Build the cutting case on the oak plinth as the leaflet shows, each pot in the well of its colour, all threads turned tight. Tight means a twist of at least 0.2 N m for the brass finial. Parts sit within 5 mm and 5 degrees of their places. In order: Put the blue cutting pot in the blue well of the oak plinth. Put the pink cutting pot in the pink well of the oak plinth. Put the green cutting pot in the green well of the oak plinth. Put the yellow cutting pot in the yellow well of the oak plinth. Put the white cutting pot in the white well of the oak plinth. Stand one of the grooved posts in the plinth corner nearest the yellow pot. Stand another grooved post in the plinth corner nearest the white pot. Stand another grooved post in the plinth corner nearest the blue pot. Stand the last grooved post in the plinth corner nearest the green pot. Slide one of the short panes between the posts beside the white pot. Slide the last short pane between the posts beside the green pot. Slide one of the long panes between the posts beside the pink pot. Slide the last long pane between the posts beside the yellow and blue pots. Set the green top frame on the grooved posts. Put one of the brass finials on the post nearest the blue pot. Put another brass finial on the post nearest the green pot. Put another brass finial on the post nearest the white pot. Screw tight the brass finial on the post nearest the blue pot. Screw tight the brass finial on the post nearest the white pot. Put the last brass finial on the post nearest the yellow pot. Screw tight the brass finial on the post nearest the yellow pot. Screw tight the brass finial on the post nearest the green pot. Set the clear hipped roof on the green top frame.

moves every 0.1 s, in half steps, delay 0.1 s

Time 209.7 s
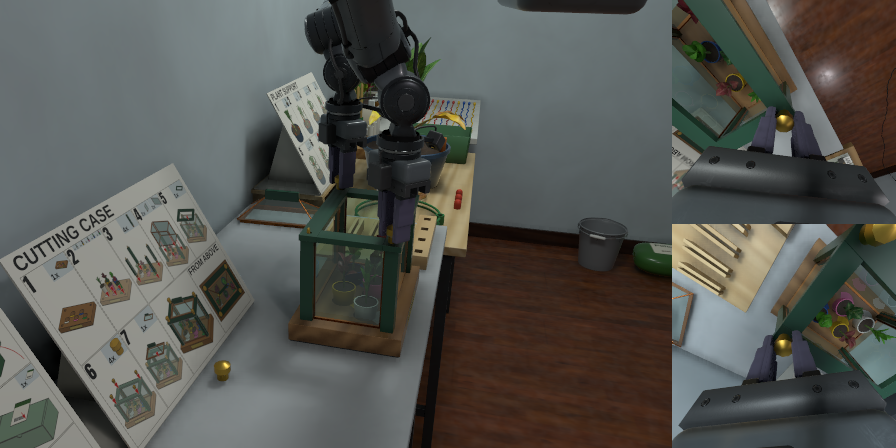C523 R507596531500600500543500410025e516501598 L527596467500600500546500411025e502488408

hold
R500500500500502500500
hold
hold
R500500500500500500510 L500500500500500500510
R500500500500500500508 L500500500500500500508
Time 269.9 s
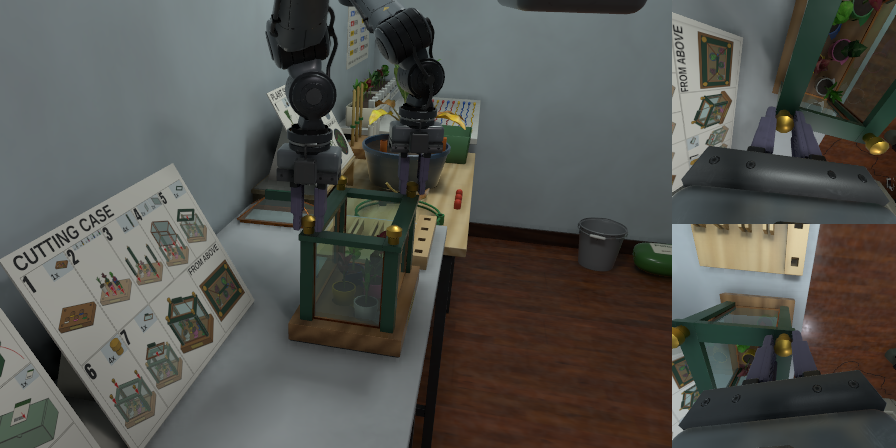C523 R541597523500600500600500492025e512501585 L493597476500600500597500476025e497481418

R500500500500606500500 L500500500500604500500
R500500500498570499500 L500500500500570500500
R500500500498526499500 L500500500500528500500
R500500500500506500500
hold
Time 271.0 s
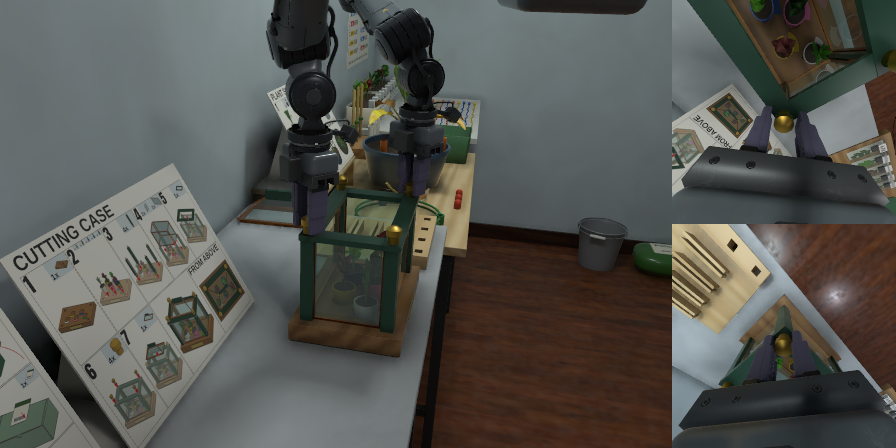C523 R541597523500600500568500427029e514504586 L493597476500600500556500417033e496480418

hold
R500500500500496500500 L500500500500496500500
R500500500500462500500e493486494 L500500500500462500500
R501500498500418500500 L500500500500420500500
R500500500500398500500 L500500500500398500500
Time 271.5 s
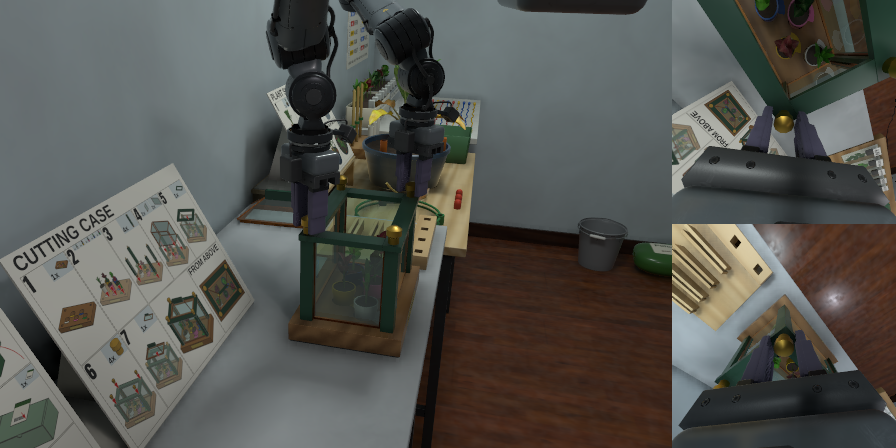C523 R541597523500600500577500436033e513503586 L493597476500600500566500425033e497481418

R502500501500394500500e488472484 L500500500500392500500
R500498500500392500500 L500500500500392500500
R498500499500392500500 L498500499500392500500
R500500500500392500500e491472481 L500502500500392500500
R500500500500392500500 L502502501500392500500
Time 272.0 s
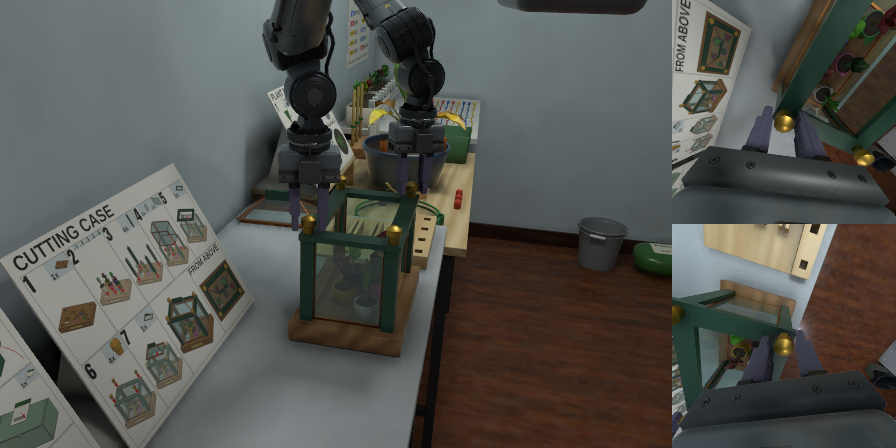C523 R541597523500600500595500532033e510496582 L493597476500600500599500516033e500488414

R500500500500392500500 L500500500500392500500e508518494
R500500500500392500500 L499500502500392500500
R500498500499392502500e490464475 L500500500500392500500
R500500500500392500500 L500500500500392500500
R500500500500392500500 L500500500498392499500
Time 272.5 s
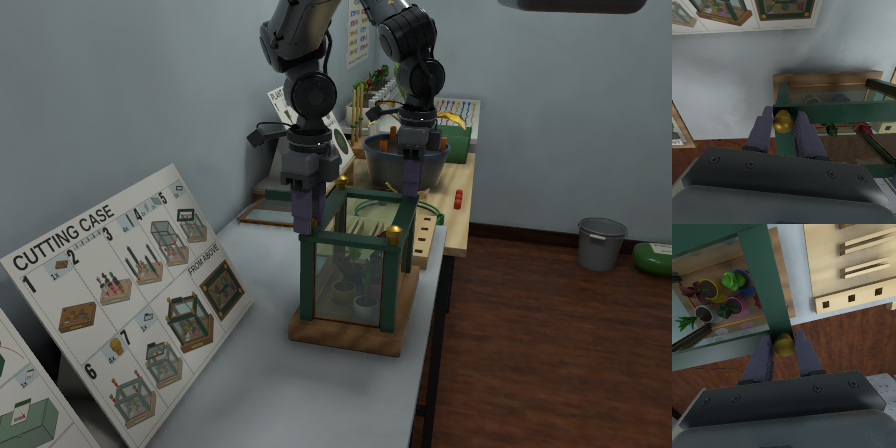C523 R541597523500600500520500598033e507487575 L493597476500600500536500593033e502494411

R500500500500392500500 L500500500500392500500
R500500500500392500500e497484487 L500500500500394500500e507514496
R501500498500392500500e498490491 L501500498500394500500
R499500502500394500500e499500504 L499500502500392500500
R499500502500392500500e499498504 L502500501500392500500
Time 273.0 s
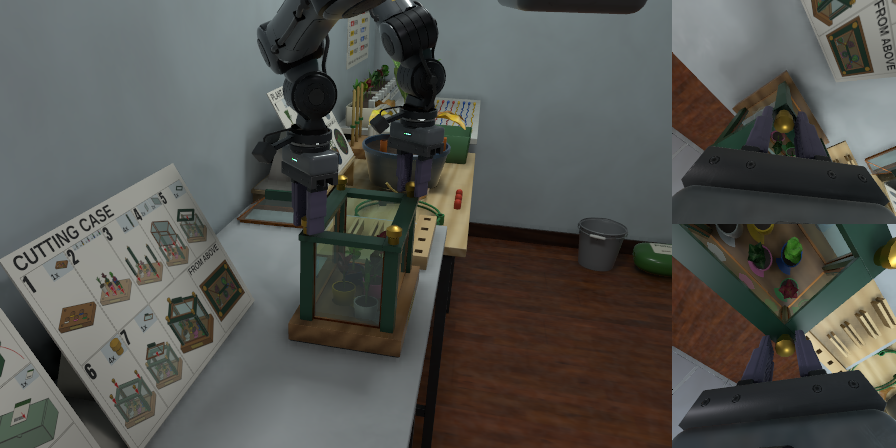C523 R541597523500600500426500567033e506482570 L493597476500600500438500578033e505499409

R500500500500392500500e499494496 L500500500498392499500
R501500498500392500500e501498498 L498500499500392500500e499502502
R500500500500392500500e499500502 L500500500500392500500e498496499
R500498500500392500500e499500504 L500500500500392500500
R500500500500392500500e500498500 L500500500500392500500e498498501
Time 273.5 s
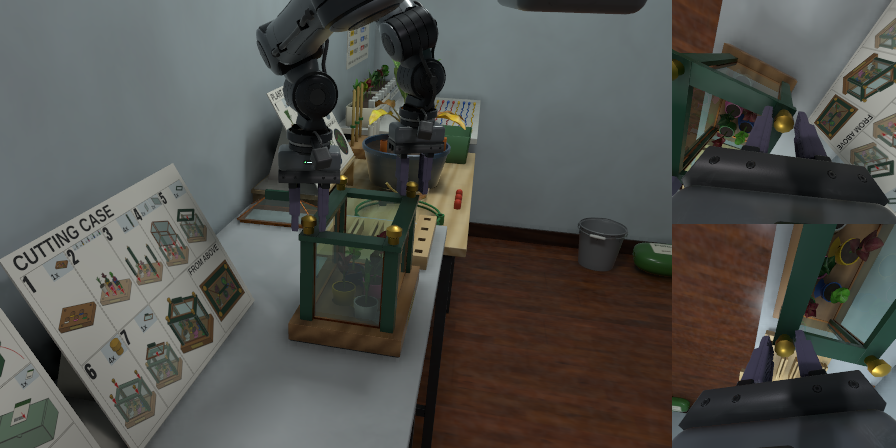C523 R541597523500600500405500469033e506481570 L493597476500600500401500485033e506501409

R500500500500392500500e499500502 L501500498500392500500
R498500499500392500500 L498498499500392500500
R500500500500394500500 L502502501501392498500e507514498
R500500500500392500500 L500502500500392500500
R500500500500396500500e500452446 L500500500500396500500
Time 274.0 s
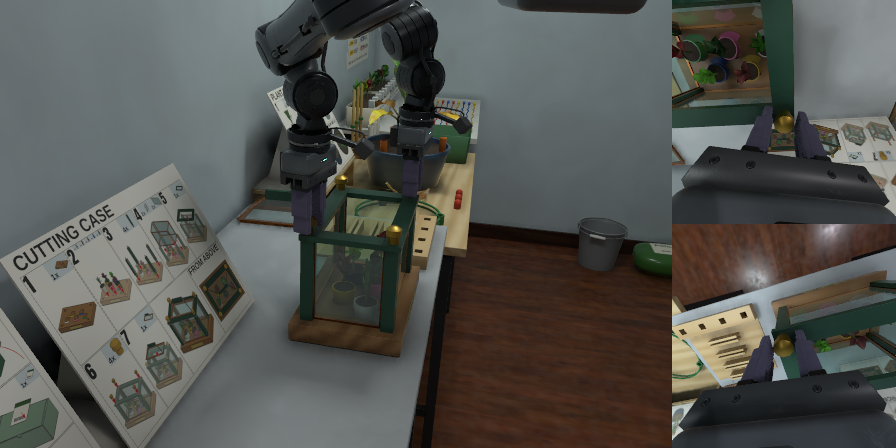C523 R541597523500600500478500402033e506479567 L493597476500600500463500407033e507503409

R502500501500430500500e505452443 L500500500500430500500
R500500500500472500500 L500500500500474500500
hold
R500500500500502500467 L499500502500500500467
hold
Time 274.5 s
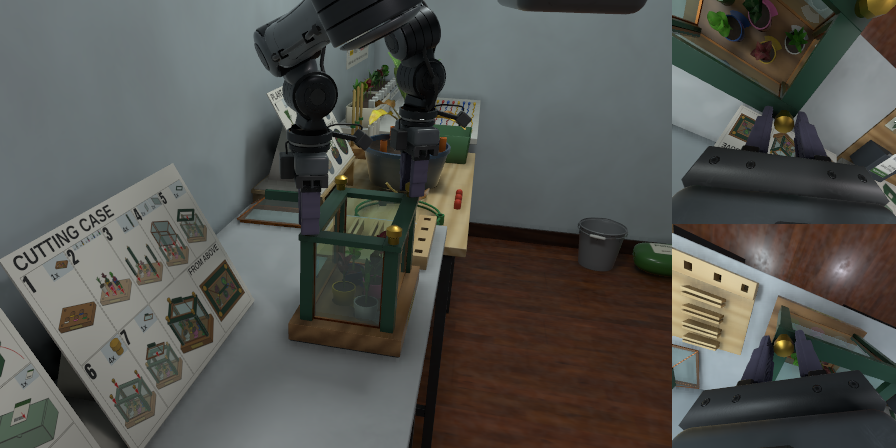C523 R541597523500600500530500405033e507471558 L493597476500600500514500401033e508505408

hold
hold
hold
hold
R500500500498502499500 L500500500500504500500
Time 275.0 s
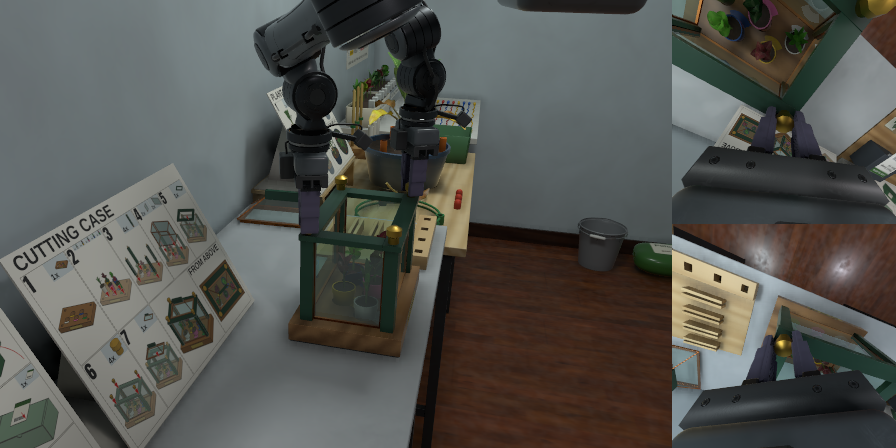C523 R541597523500600500530500404025e507471558 L493597476500600500514500401025e508505408

R501500498498536499500e495526536 L500500500500538500500
R501500498500580500500 L500500500500580500500
R500500500498604499500 L500500500500602500500e491482502
R500500500498608499500 L500500500500608500500
R500500500498608499500 L500500500500608500500
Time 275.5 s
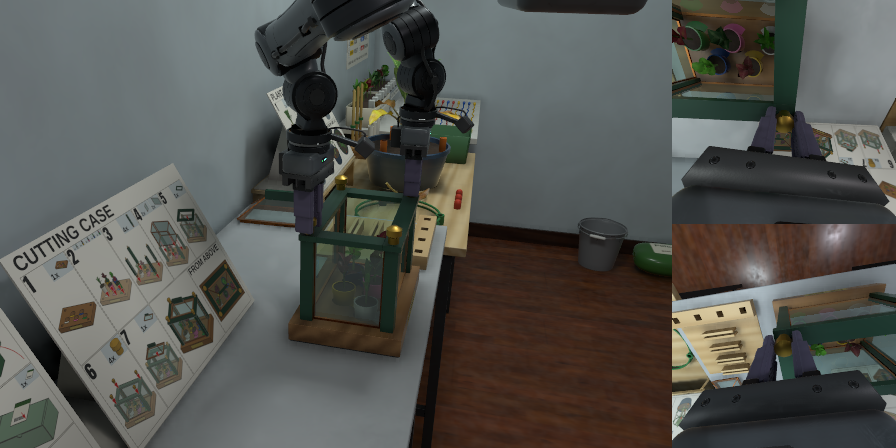C523 R541597523500600500469500405025e506477566 L493597476500600500454500411025e507503409

R500500500498608499500 L500500500500608500500e491482502
R500500500500608500500 L500500500500608500500
R500500500500608500500 L500500500500608500500
R500500500498608499500 L500500500502608501500e491478504
R500500500498608499500 L500500500502608501500
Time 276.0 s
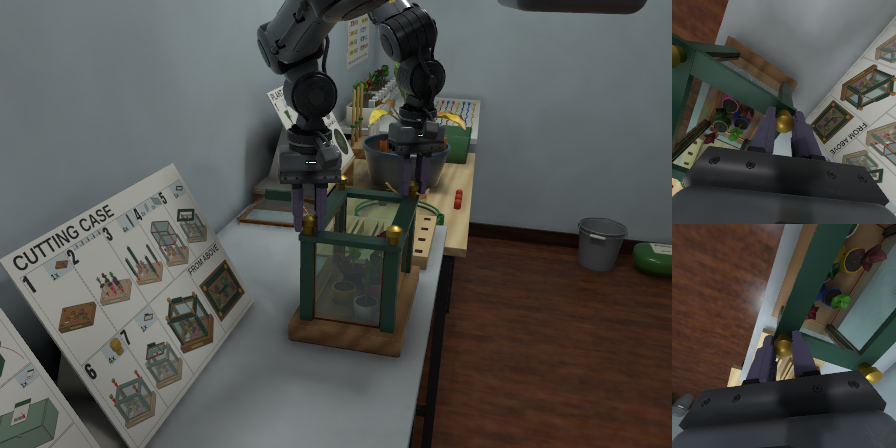C523 R541597523500600500402500479025e507486574 L493597476500600500400500495025e504499410

R500500500500608500500 L500500500500608500500
R500500500500608500500 L500500500500608500500
R500500500500608500500 L500500500500608500500e490478508
R500500500500608500500 L500500500500608500500
R500500500498608499500e507516512 L500500500500608500500
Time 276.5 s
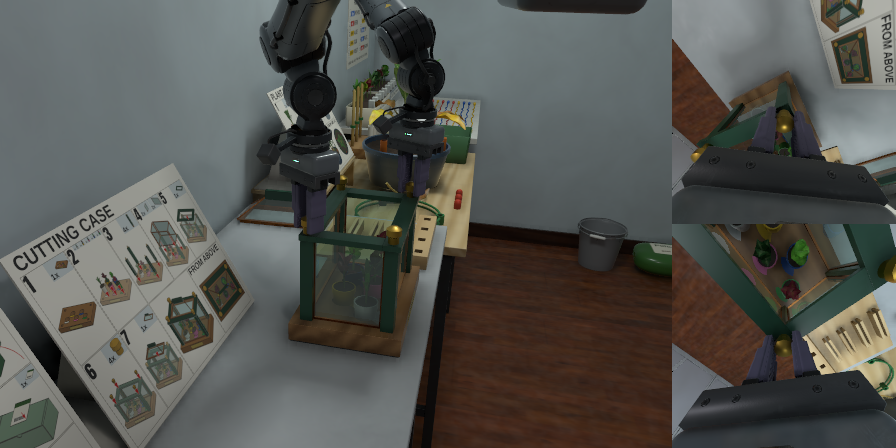C523 R541597523500600500432500574025e510495581 L493597476500600500445500584025e502493412

R500500500498608499500 L500500500500608500500
R502500501500608500500 L500500500502608501500e491476510
R502500499498608499500 L500500500502608501500
R502500499498608499500e506514510 L500500500500608500500
R501500498498608499500e501504504 L500500500500608500500
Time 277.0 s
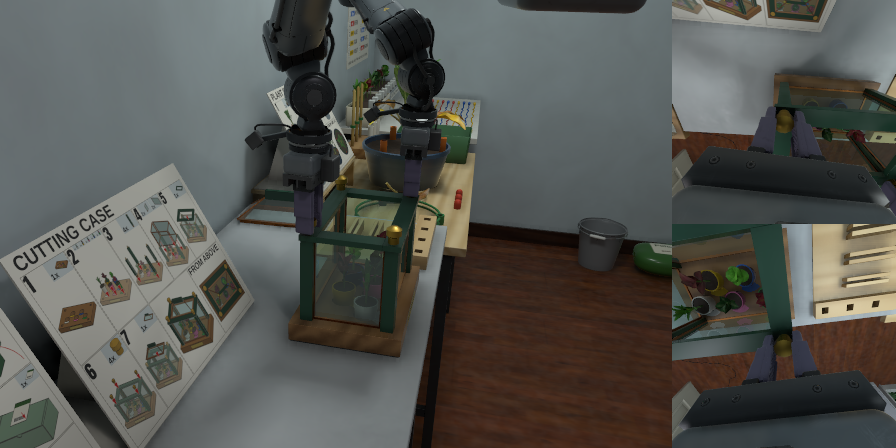C523 R541597523499600500529500596025e512501585 L493597476500600500544500590025e499487414

R501500498499608498500e499494498 L499500502500610500500
R500500500501610498500e498496499 L502500501500610500500
R500500500500610500500e502502501 L502500501500610500500e495492503
R500500500500612500500e500498500 L502500501500610500500
R500500500500610500500 L502500501501610498500e501500498
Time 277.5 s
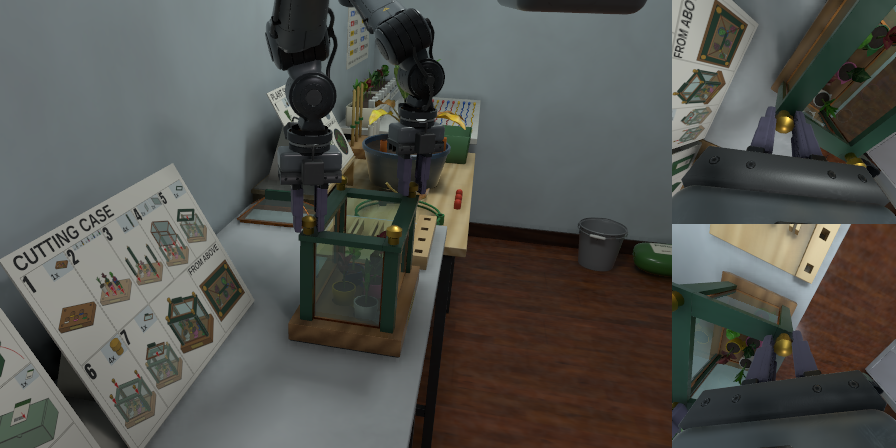C523 R541597523500600500597500524026e512501585 L493597476499600500600501508026e497482418

R500500500500610500500e500502500 L502500501501610498500
R500500500500610500500e498498499 L501500498500610500500
R500500500500606500500 L500500500500608500500
R502500501500572500500e506514508 L500500500500574500500
R502500501500530500500
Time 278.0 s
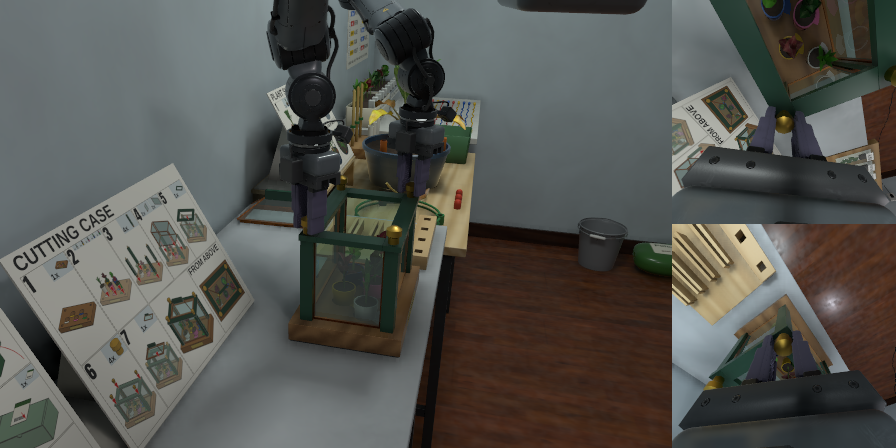C523 R541597523500600500573500432025e513503586 L493597476500600500561500421025e496478420

L500498500500506500500
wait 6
R500500500500500500517 L500496500500502500517
hold
hold
hold
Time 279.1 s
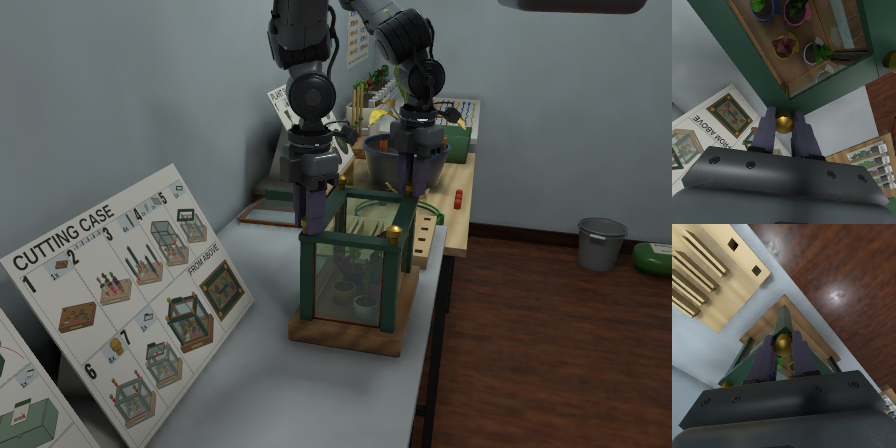C523 R541597523499600500569500428027e513503586 L493597476500600500556500417035e496477421

hold
hold
L500502500
hold
hold
hold
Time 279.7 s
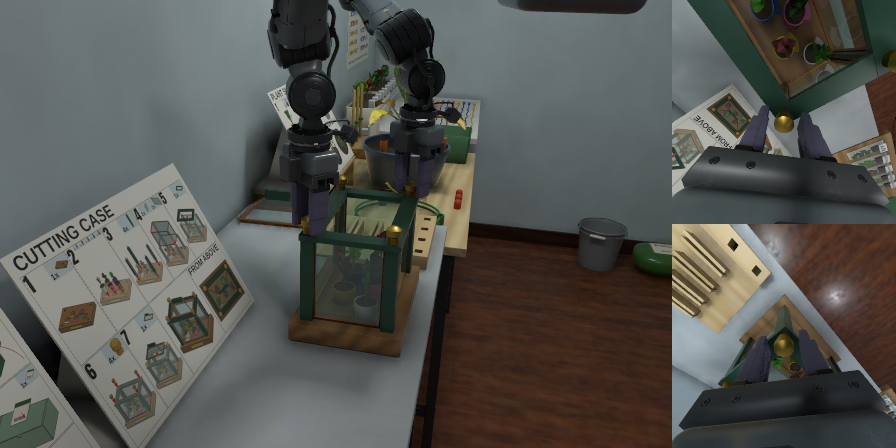C523 R541597523499600500569500428042e513503586 L493597476500600500556500417042e496477421

hold
hold
L500502500
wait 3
R500480500e487472493 L500478500
R498460501501502498500e480448490 L499456496500496500500
R483448516501508498500e484440512 L488446474500480500500
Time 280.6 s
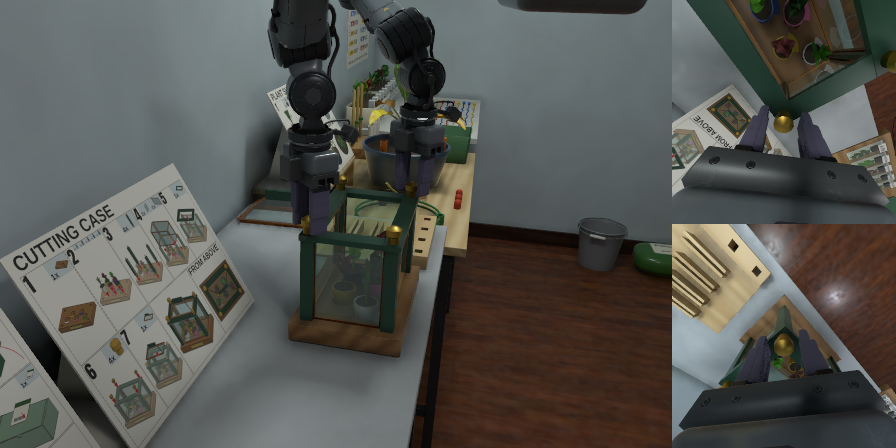C523 R542595523500600500569500428042e512501585 L494595476500600500556500417042e496476420

R471448538500514500494e491432543 L480450449501462498500e528476435
R455468560500518500500e507448574 L472468424501452498500e543502410
R441494575500520500500e524468597 L467490404500448500500e551512410
R437506583500520500500e533476600 L466500396498448499500
R436506584500518500500 L463500397500448500500
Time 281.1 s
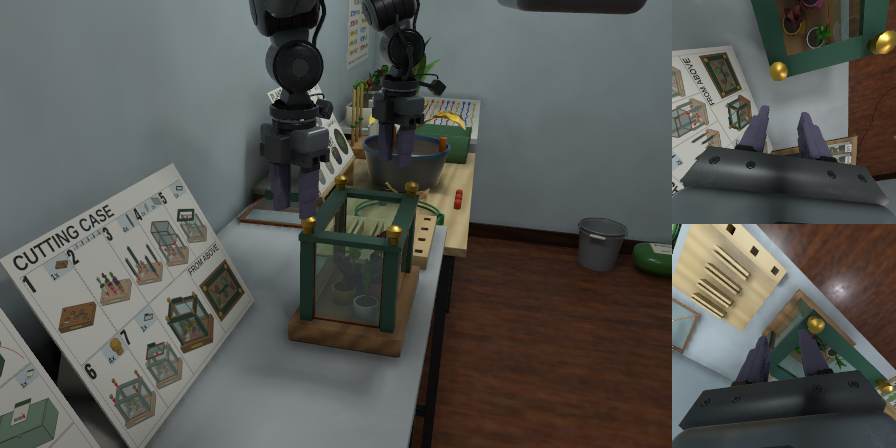C523 R531586535500600500559500419042e512486600 L487585460500600501581500441042e505473402

R434504584500518500500 L463500399500448500500
R435504582500520500500 L467500400498452499500
R436506584500520500500 L472500420498462499500
R437506583500518500500e538482552 L479500447500474500500e528516472
R436504584500518500500 L490500475500486500500
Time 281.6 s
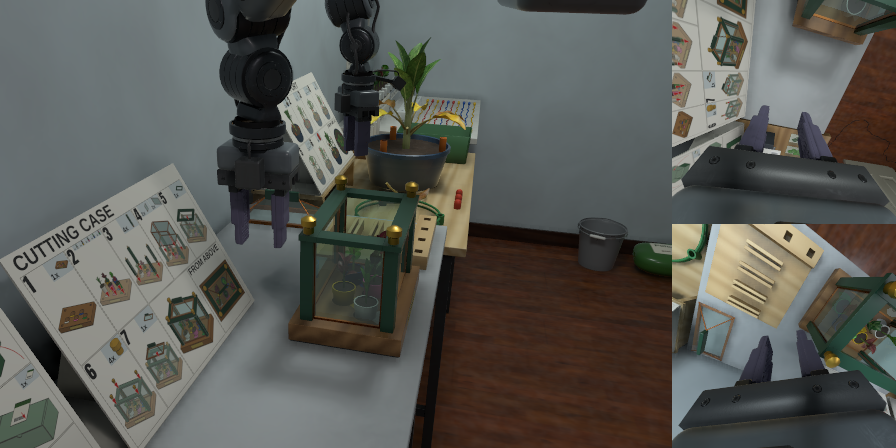C523 R513587558500600499543499410036e524482622 L478585433501600500599499483042e517473387

R435504582500520500500
R434506584502520501500
R434504584502518501500
R437504583500518500500
R437504583499520502500e511494511
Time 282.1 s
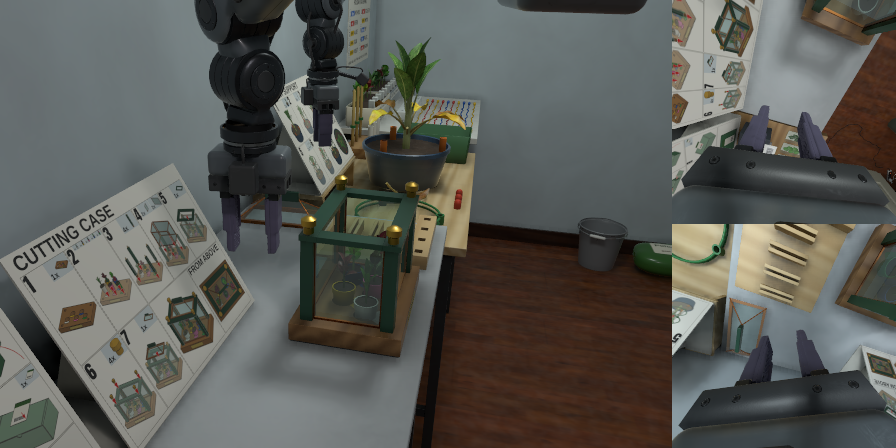C523 R495588582501600500526500403036e532479631 L477585429501600500599499490042e519475385

R437506583499520502500e501494502
R435510582500520500500
R438526577502522501500
R447544569502524501500
R462570550500524500500
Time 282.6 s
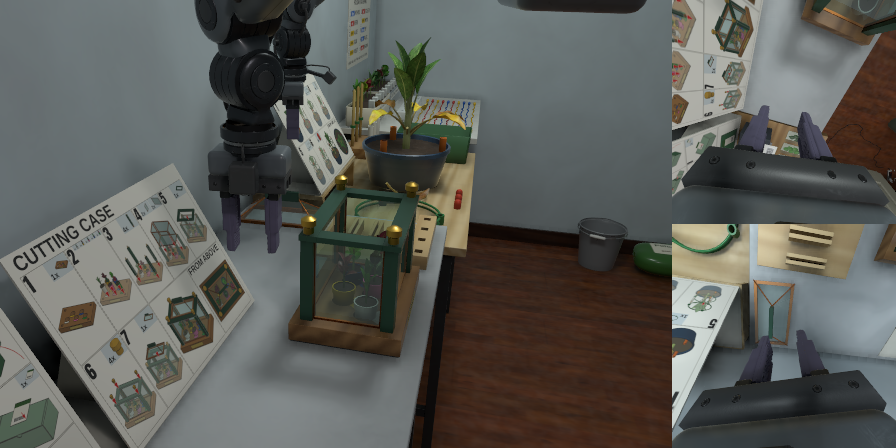C523 R477592605500600500506500400036e532480631 L477585430501600500599500489042e519475385

R475590531500522500500
R491602512502520501500
R499600502501520502500e486566459
R502580499501516502500
R501554498499510502500
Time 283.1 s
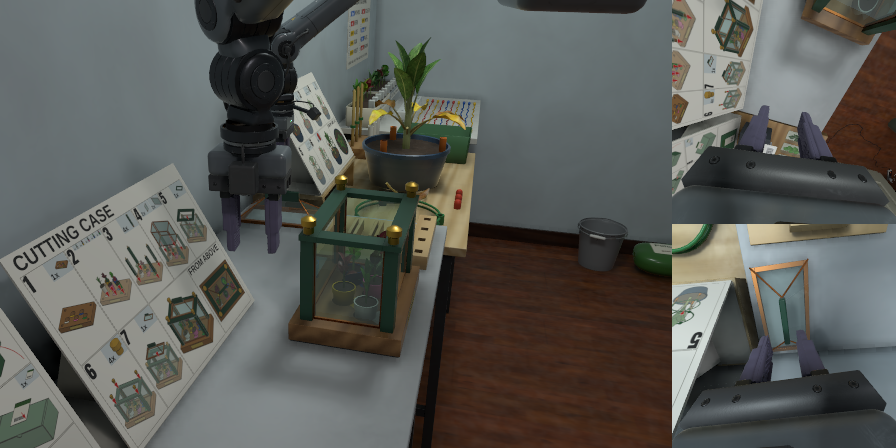C523 R471616613501600499485500401036e527497620 L477585430501600500599499489042e519475385

R499528498
hold
hold
hold
R502512499
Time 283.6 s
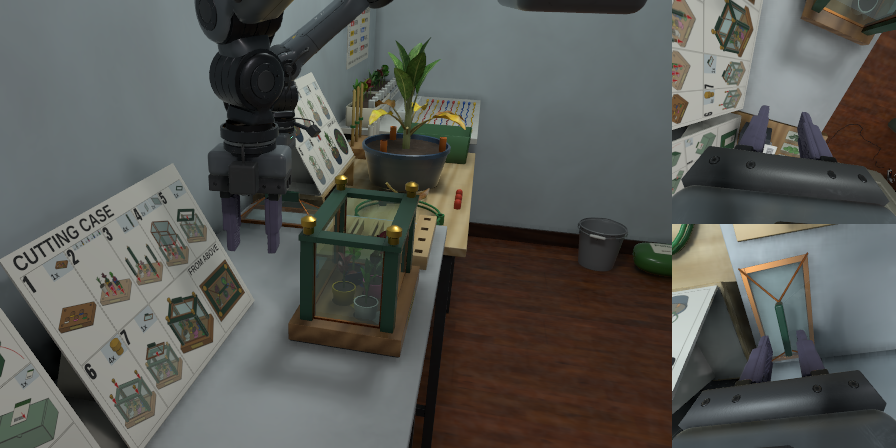C523 R471623612500600499480499402036e526502617 L477585430501600500599499489042e519475385

R502526499
R502538499502500499500
R501542498
R499538498
R500528500
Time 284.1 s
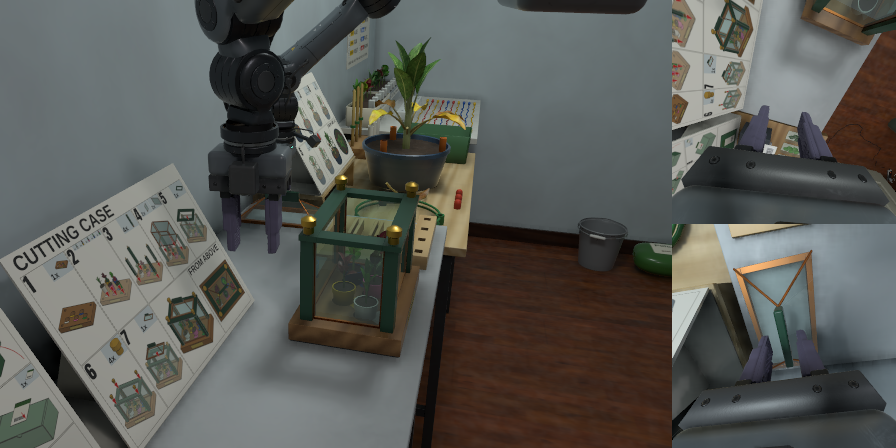C523 R472631612501600500480500402036e526509611 L477585430501600500599499489042e519475385

R499516502
hold
hold
R500498500500500500464
hold
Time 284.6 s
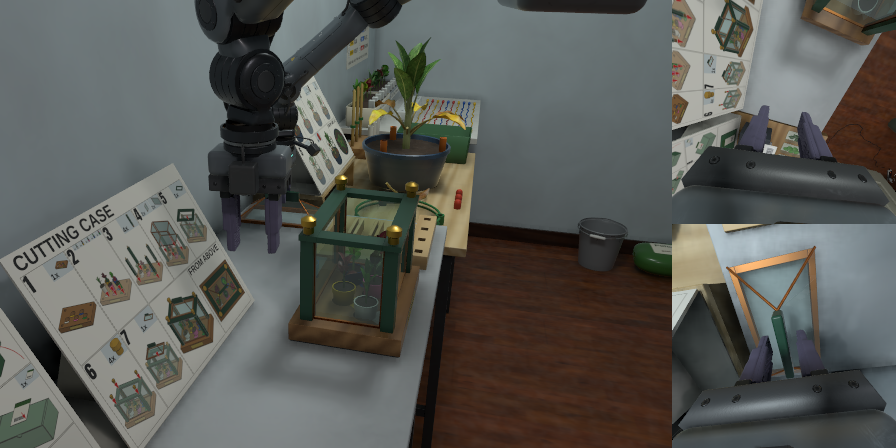C523 R472635612500600500480500402036e525513607 L477585430501600500599499489042e519475385

R500500500
hold
hold
hold
hold
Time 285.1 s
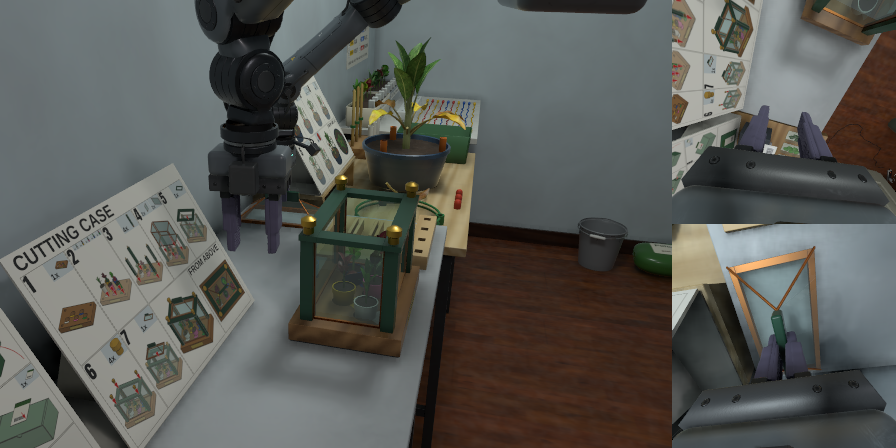C523 R472634612500600500480500402012e525512607 L477585430501600500599499489042e519475385

hold
R500480500
R500456500
R497424503e507434560
R499402502e508420564
R500392500e513420559
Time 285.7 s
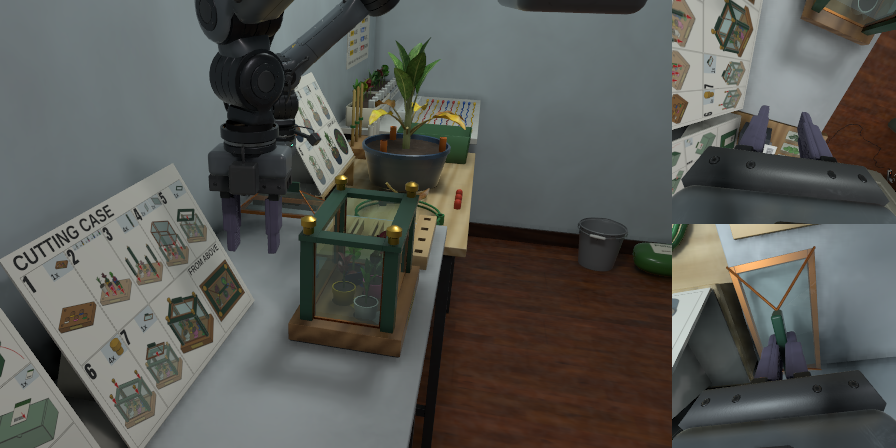C523 R472625612500600500480501402012e526504615 L477585430501600500599499489042e519475385

R501392498e516428550
R500392500498502499500e519434544
R498392499e517436536
R502394494500498500500e515438529
R505398481500492500500
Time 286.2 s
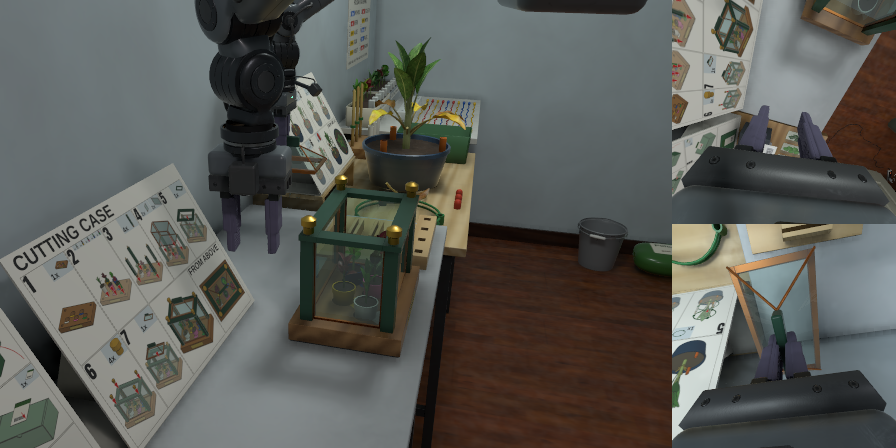C523 R472595612500600500480500402012e531484629 L477585430501600500599499489042e519475385

R518414457501484498500
R526432432499474498500
R533460414499466498500
R538484405500464500500e485486488
R541496399500462500500
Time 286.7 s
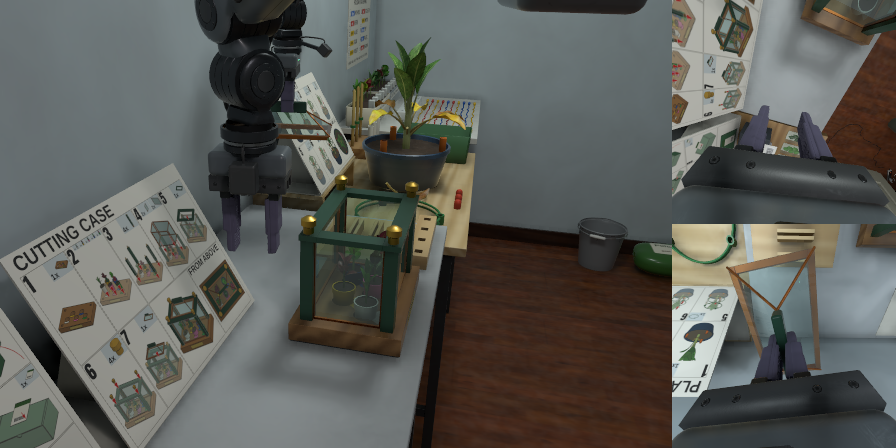C523 R477574598500600500499500400012e534473633 L477585430501600500599499489042e519475385

R539498399501460498500
R541500401501462498500
R541500401498462499500e467500462 Le501500498
R541500401498462499500e464500455
R539498401500462500500e458500447
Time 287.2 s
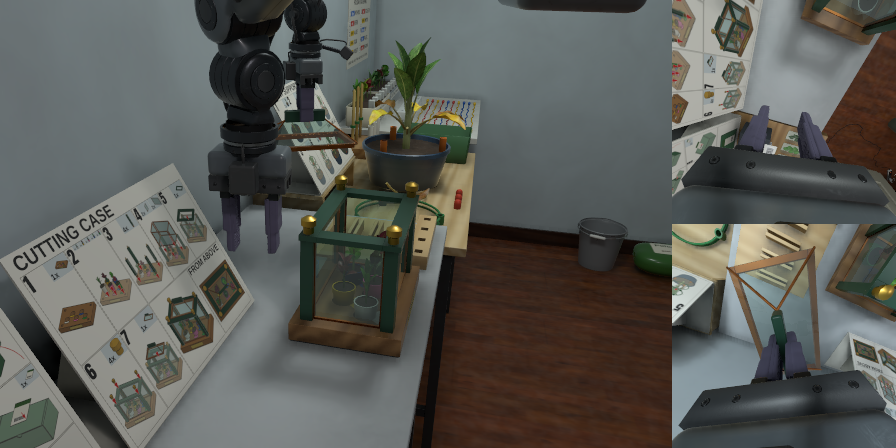C523 R489574570500600500535500407012e526473624 L477585430501600500599499489042e519475385

R539498401500462500500e458500439
R540500403499462498500e459502435
R541500401499462498500
R539500401500462500500
R539498401500462500500
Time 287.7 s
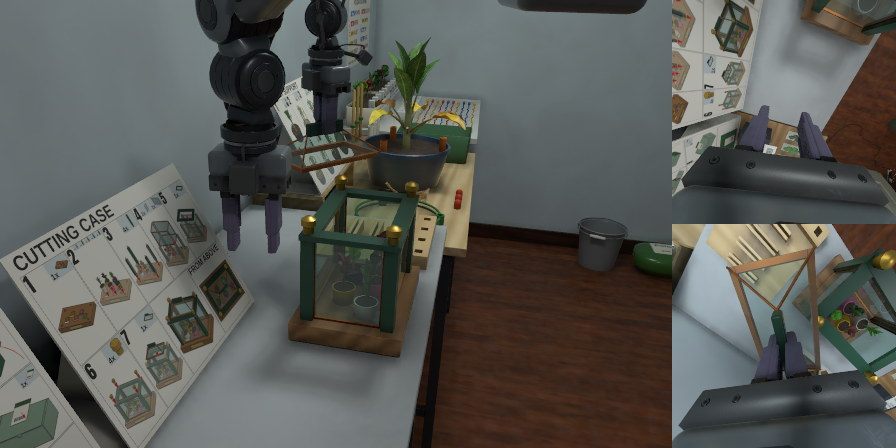C523 R500574543501600500567500426012e514473607 L477585430501600500599499489042e519474385

R539498401500462500500
R539500401500462500500e474500402
R541498401498462499500
R540498403498462499500
R537500408500464500500
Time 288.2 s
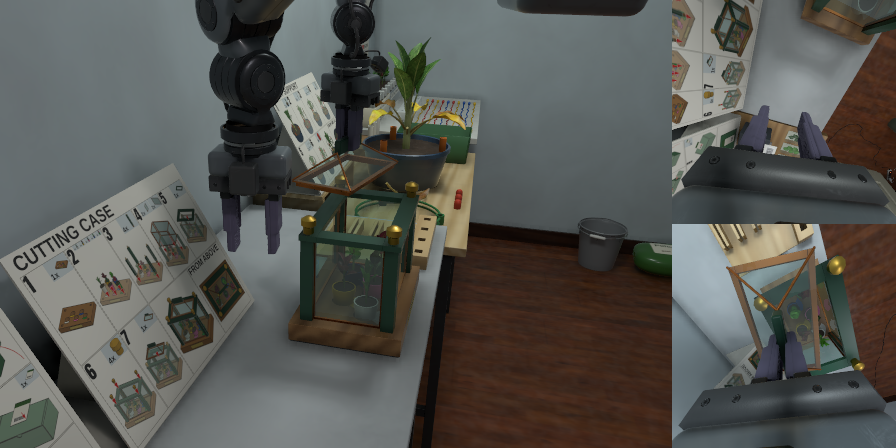C523 R511574515501600501590500455012e507475581 L477585429501600500599499489042e519475385

R527514431500474500500
R517528459499484502500
R508534486
R501530496
R498516499
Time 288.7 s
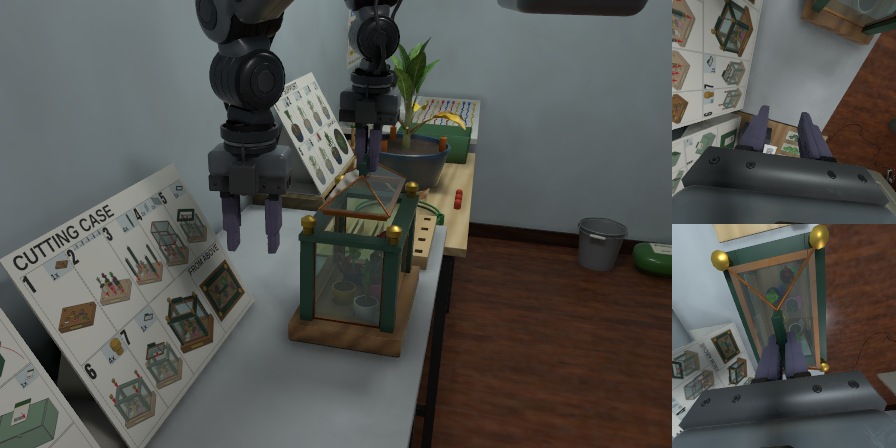C523 R518579499500600501597500476012e506479564 L477585430501600500599499489042e519475385

hold
hold
R499506502502500494500
R497514503502500492500
R498514501502500494500e502506494
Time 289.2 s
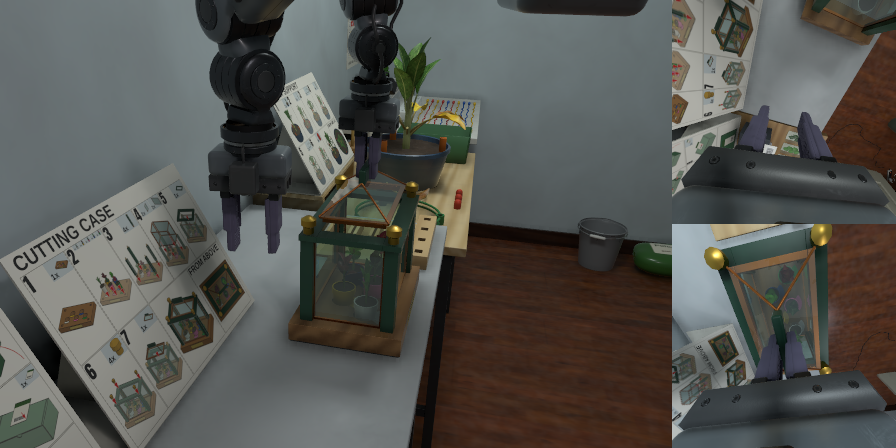C523 R518582499502600501597499476012e507481564 L477585430501600500599499489042e519475385

R500510500e501500496
R498506499
R496504499
R495500497
R495500497
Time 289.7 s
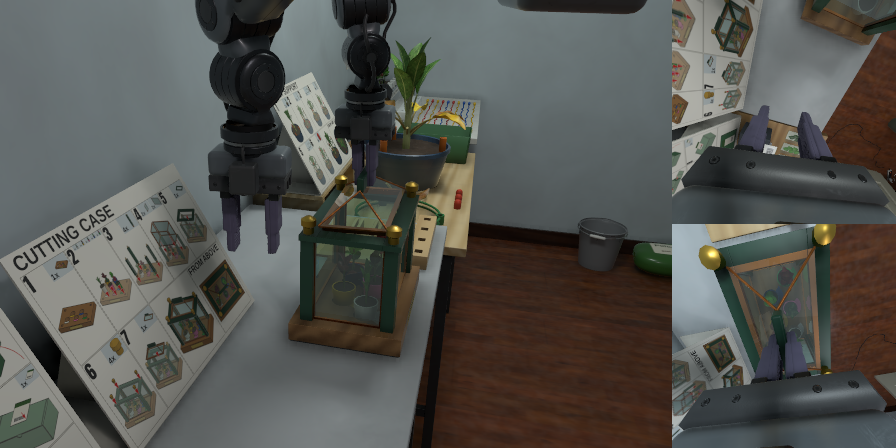C523 R517585499504600502597496476012e507482563 L477585430501600500599499489042e519474385

R497500497499500502500
R498502499499500504500
R498504499498500506500
R498504499498500506500
R498504499
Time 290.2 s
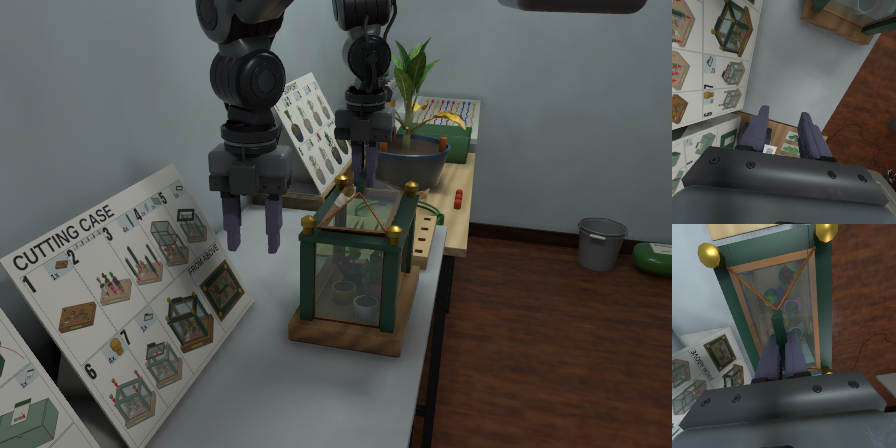C523 R517586499503600501597498476012e507483562 L477585430501600500599499489042e519474385

R500504500499500504500
R502506501
R501506502
R501504502
hold
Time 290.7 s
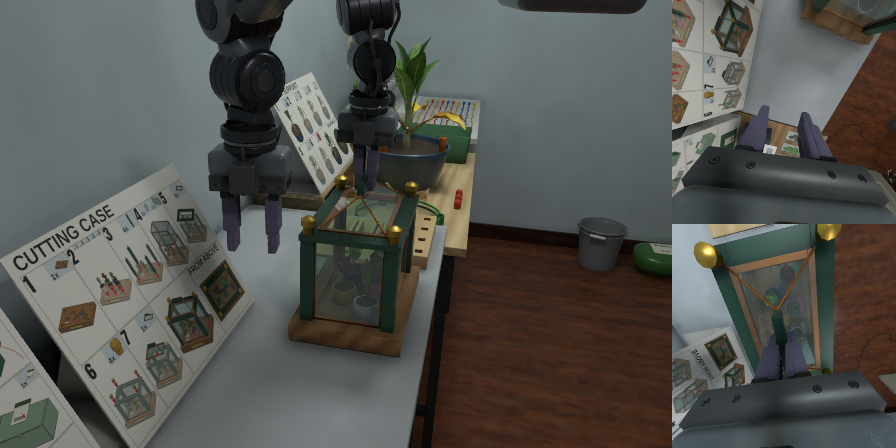C523 R517587499500600501597500476012e507484563 L477585430501600500599499489042e519474385

hold
hold
R502500501500500500529
hold
R500500500
hold
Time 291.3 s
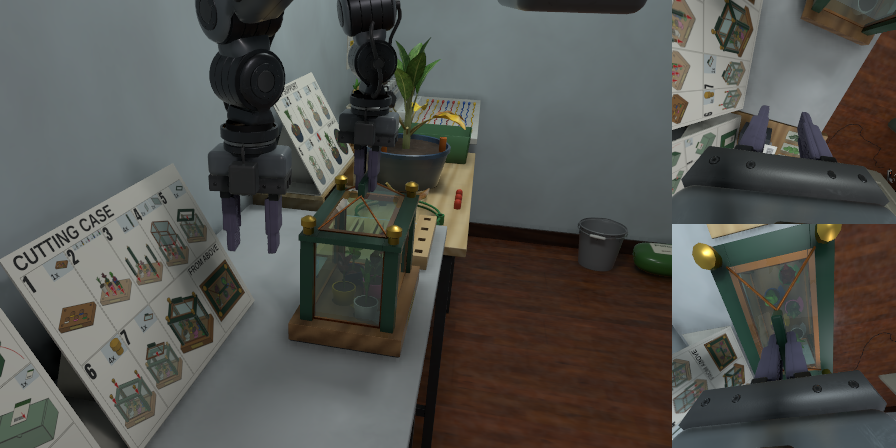C523 R518587499500600500597500476012e507484563 L477585430501600500599499489042e519474385

hold
hold
hold
hold
R500492500
R500476500
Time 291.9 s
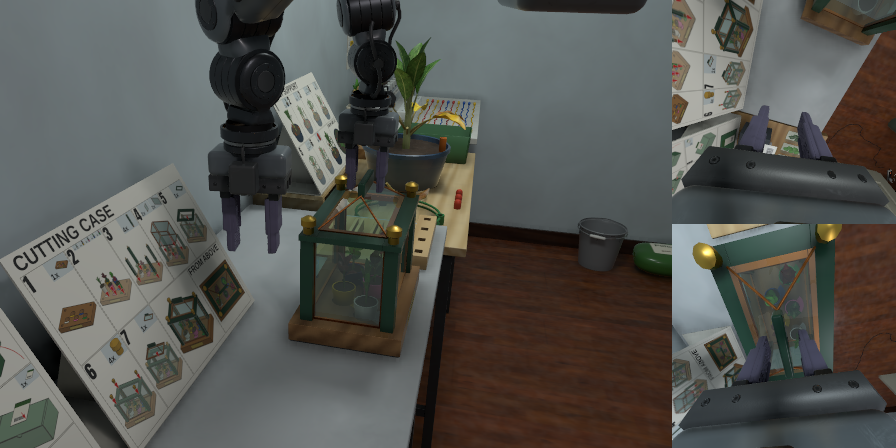C523 R517587499500600501597500476041e507484563 L477585430501600500599499489042e519474385

R499452502
R498426506
R496420524e496444538
R492436554e497442559
R490456578e503436575
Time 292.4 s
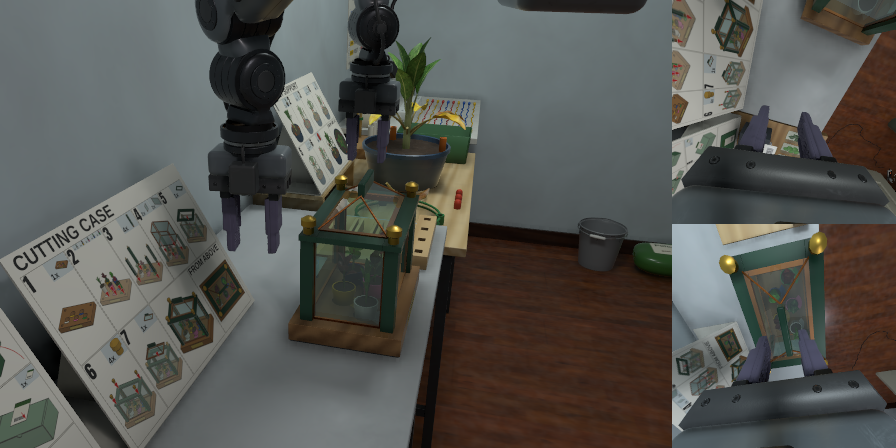C523 R517572501500600500597500476041e506474568 L477585429501600500599499489042e519474385

R489470588e508444585
R490478576e511464575
R494486554e510482556
R498494532e507492537
R498496514500500500500e504496516
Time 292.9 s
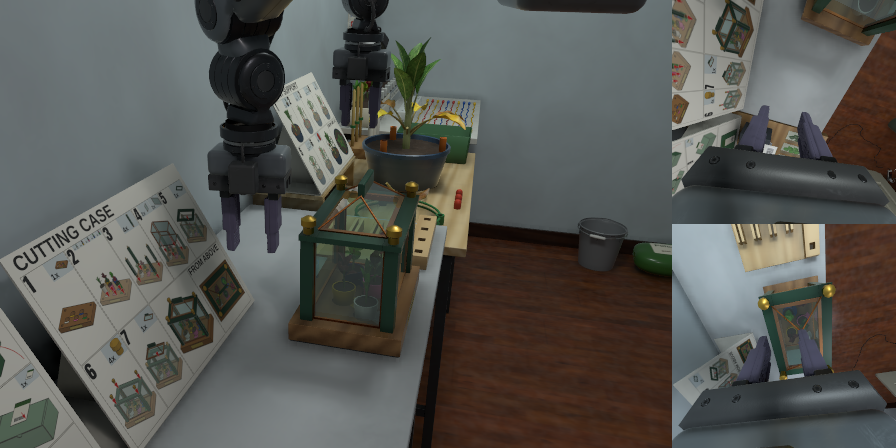C523 R515564522500600500597500476041e508463587 L477585430501600500599500489042e519474385

Re501498504
hold
hold
hold
hold
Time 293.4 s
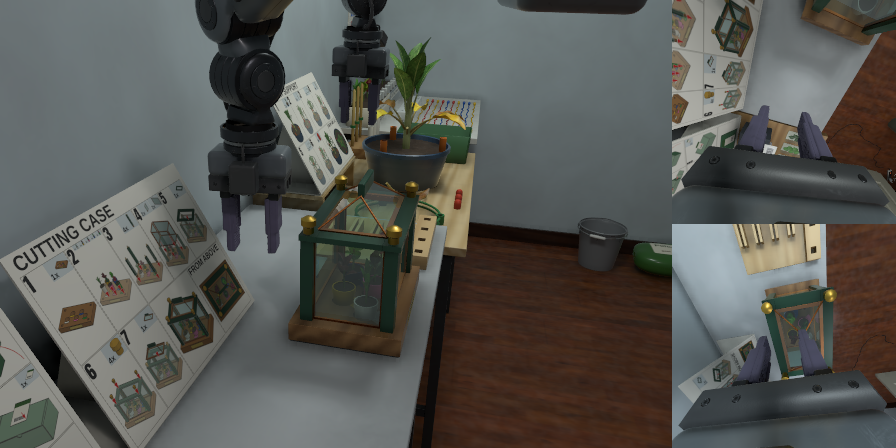C523 R514564523500600500597500476041e509462589 L477585430501600500599499489042e519475385

hold
hold
hold
hold
hold
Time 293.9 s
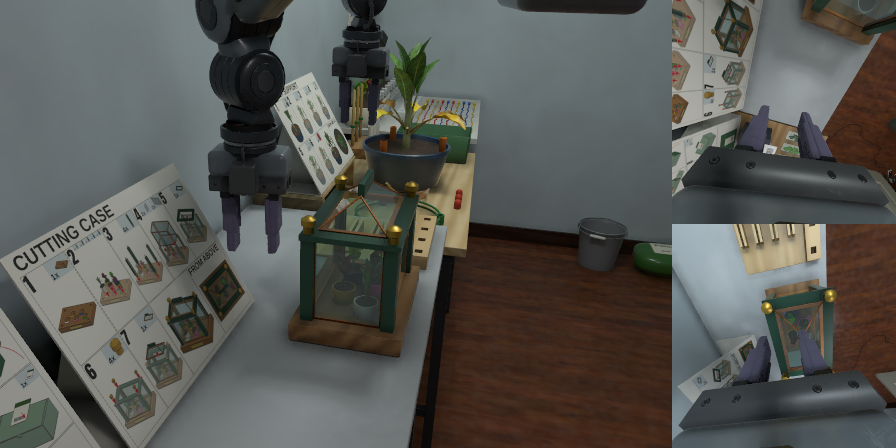C523 R514564523500600500597500476041e509462589 L477585430501600500599499489042e519475385

done
